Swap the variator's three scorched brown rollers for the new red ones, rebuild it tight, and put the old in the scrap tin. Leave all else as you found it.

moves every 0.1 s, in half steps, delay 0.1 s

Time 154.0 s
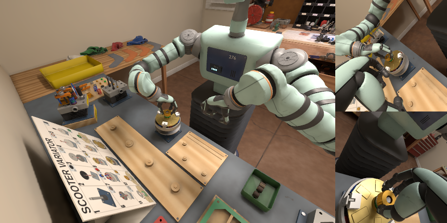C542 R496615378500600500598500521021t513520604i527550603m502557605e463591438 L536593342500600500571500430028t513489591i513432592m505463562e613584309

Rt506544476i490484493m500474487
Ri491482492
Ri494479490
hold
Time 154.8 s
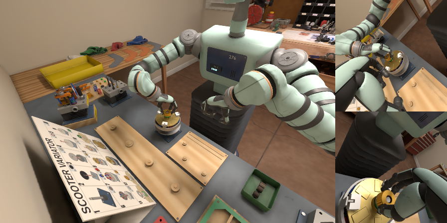C542 R497615378500600500599500515022t512519604i527551604m507558606e463593440 L536593342500600500571500430028t513489591i513432592m505463562e613584309

R504496500500520500500t508544475m497474486
R504496500500522500500t509542478i490483492m497475487
R502496500500524500500t510543477i490483492
R504496498498528500500t512544475i493480491m497474486e508528510
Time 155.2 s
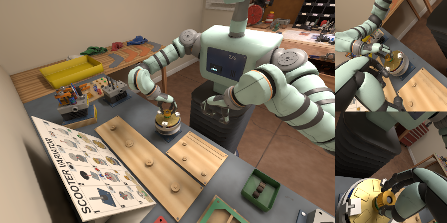C542 R497615379500600500600500500023t510519604i520553605m506558606e464597443 L536592342500600500571500430028t513489591i513432592m505463562e613584309

R502498492498530500500t508544475i499479490m498475487
R500498490500528500500i499481491
R502496492500528502500
R502496492500530502500
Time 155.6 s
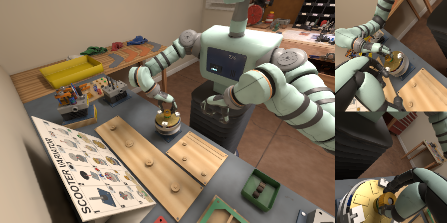C542 R497615379500600500598500480022t510520604i522550604m508558606e465602445 L536592342500600500571500430028t513489591i513432592m505463562e613584309

R502498494500530500500
R502496494498528500500t511544475
R502496492498526500500t513543475m494473486
R502496492500524502500
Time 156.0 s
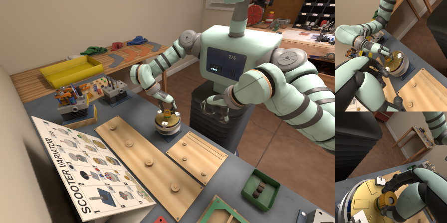C542 R497615379500600500592500461020t506521603i524548603m510559606e467606448 L536592342500600500571500430028t513489591i513432592m505463562e613584309

R502496492500516502500t516543475m494472486
hold
Rt517544475i493484492
hold
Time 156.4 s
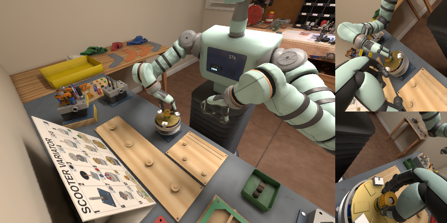C542 R497615379500600500588500453020t507521603i524548603m508559606e467607449 L536592342500600500571500430028t513489591i513432592m505463562e613584309

R502498498500500500500
Rt516544473i492483491m496472485
hold
Rt500538476i494484492m497471486
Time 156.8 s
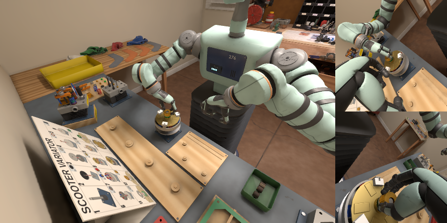C542 R498615379501600500589499455000t523541597i520545603m506556605e468608449 L537592342500600500571500430028t513489591i513432592m505463562e613584309

R488496494t495519488i498483492m499475488
Rt494511495
Rt494512493i497482491m498477487
hold
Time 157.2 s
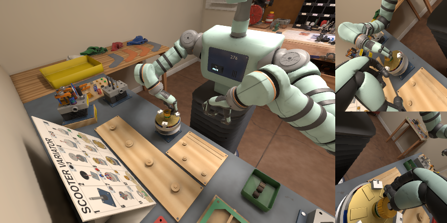C542 R499615378501600501589500454000t526550593i518545603m505550605e468608449 L537593341500600500571501430028t513489591i513432592m505463562e613584309

Rt496510493i497483491m498477487
Rt494497502i498495497m499488493
Rt493472511i500514501m499505499
Rt491459512i501524502m500515500
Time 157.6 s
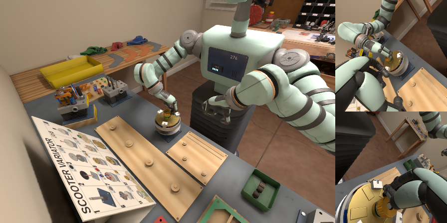C542 R499615378501600500589500454000t526549594i518546603m507552606e467608449 L537593342500600500571501430028t513489591i513432592m505463562e612584309

Rt491463509i501524501m500515499
Rt488462506i501513500m499511499
Rt487479500i500503500m499504500
Rt494496499i500498500m499500500
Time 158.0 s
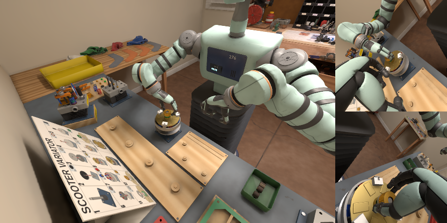C542 R497616378500600500588500453047t516509605i519570605m506568605e467607449 L536593342500600500571500430028t513489591i513432592m505463562e613584309

Rt498504499
Rt501506500m500499500
hold
Ri500499500
